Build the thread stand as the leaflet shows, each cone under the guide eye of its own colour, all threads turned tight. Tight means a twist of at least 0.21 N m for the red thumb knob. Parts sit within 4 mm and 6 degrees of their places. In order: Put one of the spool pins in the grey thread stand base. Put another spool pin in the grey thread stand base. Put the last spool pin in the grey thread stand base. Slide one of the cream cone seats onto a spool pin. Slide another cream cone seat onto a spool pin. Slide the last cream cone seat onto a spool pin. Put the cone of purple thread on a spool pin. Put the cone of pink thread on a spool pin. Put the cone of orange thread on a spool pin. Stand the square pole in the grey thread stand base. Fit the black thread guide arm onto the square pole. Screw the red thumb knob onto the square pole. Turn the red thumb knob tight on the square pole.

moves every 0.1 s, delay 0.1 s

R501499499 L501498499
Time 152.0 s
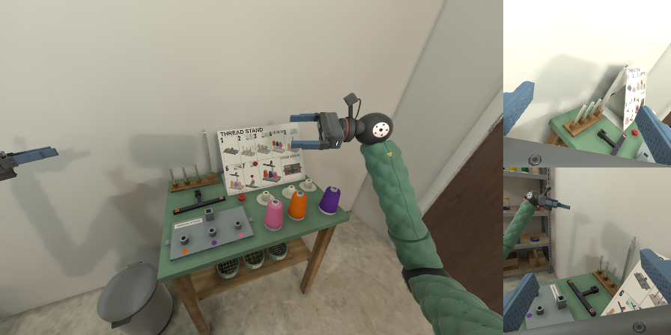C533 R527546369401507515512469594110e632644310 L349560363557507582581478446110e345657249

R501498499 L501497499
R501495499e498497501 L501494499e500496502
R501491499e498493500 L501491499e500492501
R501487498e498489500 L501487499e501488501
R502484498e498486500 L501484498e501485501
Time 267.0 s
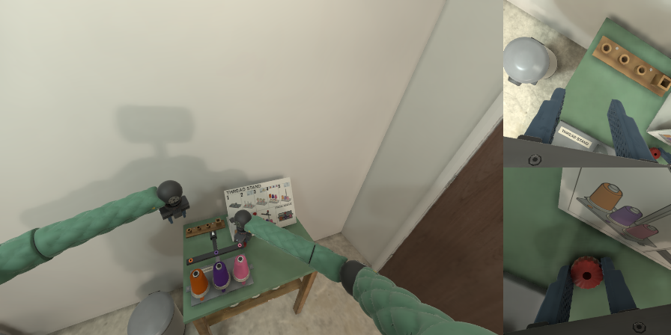C533 R487723389500600500549500587031e591660317 L411660383483596523580500560047e327608286

R500479497501498500500
R498465493501493500500
R495456487500488500500
R493450484499484500500e502486515
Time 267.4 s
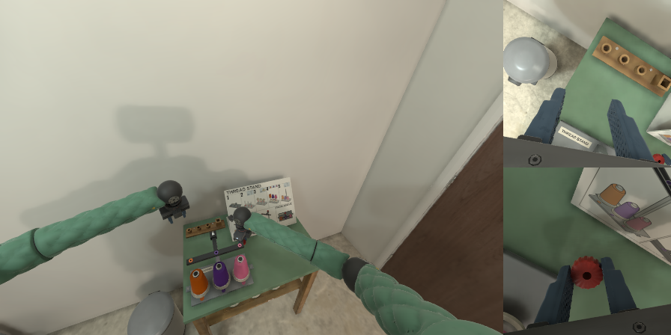C533 R486713387500600501543499590031e593658318 L411660383483596523580500560047e327608286

R492448481499482500500e500486515
R492446481500481500500e500483517
R492447481500481500500e499482518
R492447481500481500500e501472526
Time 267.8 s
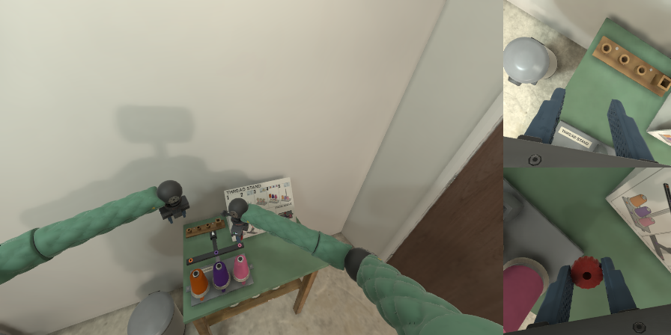C533 R483692380499600501518499598031e596652324 L411660383483596523580500560047e327608286

R492450481499481499500e502465530
R490452483499481500500e501457533
R488455483499481500500e498455533
R487457484500481500500e497451534
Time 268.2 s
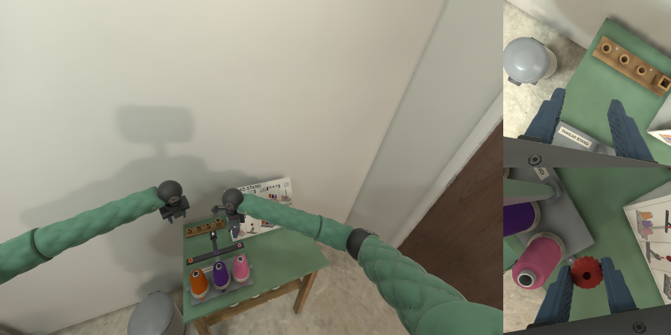C533 R478672373500600500491500600031e598639334 L411660383483596523580500560047e327608286

R486462485499481500500e493459529
R485465487499481500500e488470522
R484468488499481500500e486469521
R484471488500482500500e486465521
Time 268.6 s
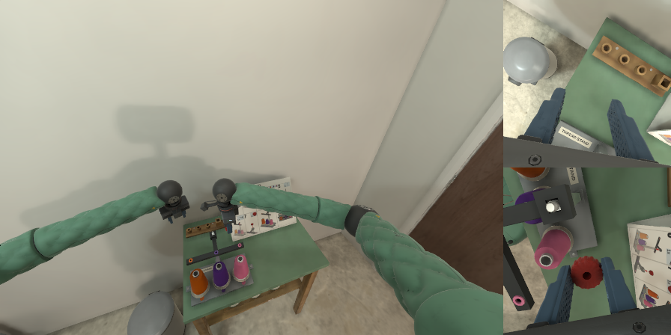C533 R472657367500600500464500593031e596622346 L411660383483596523580500560047e327608286

R483472489500482501500e484469518
R482473489500481501500
R482474490500481500500
R483476490500482500500
